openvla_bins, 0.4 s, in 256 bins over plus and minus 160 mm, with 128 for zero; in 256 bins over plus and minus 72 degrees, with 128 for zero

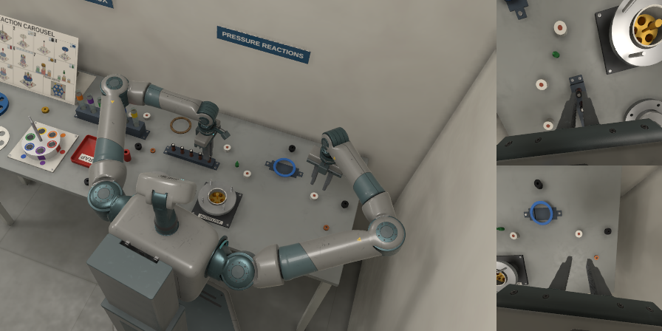R 257 65 1697, -7 56 82, 87 44 -23, 36. L -164 -42 1906, -6 56 82, -43 73 -53, 14. Base. Camera 1623, 6 -56 -83

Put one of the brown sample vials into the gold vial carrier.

128 128 128 128 128 128 72 131 114 95 128 129 130 16 128 128 128
